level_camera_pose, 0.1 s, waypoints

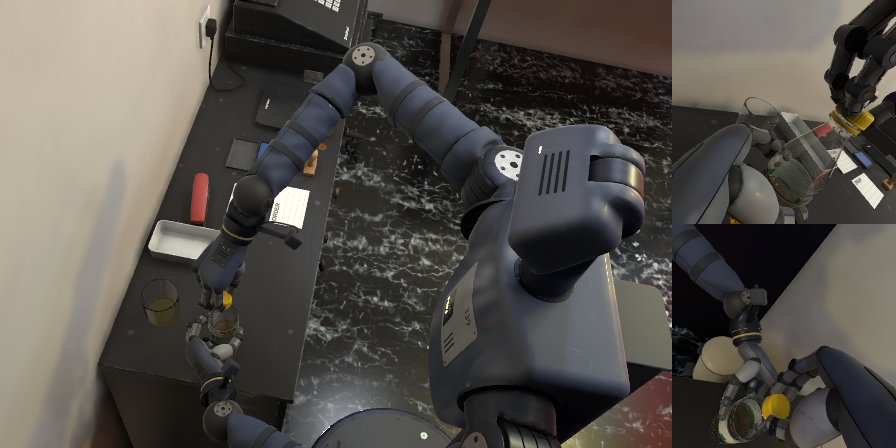R -70 1059 597, -1 100 0, -52 -1 -85, 23, tips 16 27 124, 24 64 125, 5 65 125, -10 43 56, -22 41 51. L -72 1179 597, 36 35 87, 92 0 -39, 52, tips 16 -12 124, 24 -78 125, 7 -80 125, -10 -43 56, -22 -42 51. Camera 1281, 11 80 60, 99 -14 0
R483765399499600500448499415023t500500500i500500500m500500500r500500500l500500500 L482795399536535587592500461052t500500500i500500500m500500500r500500500l500500500

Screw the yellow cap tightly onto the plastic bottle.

R483765399500600500429500430009t502527491i497488496m500487495l501499501 L482795399537534587592500461038t501479497i498511498m499510498l501501501
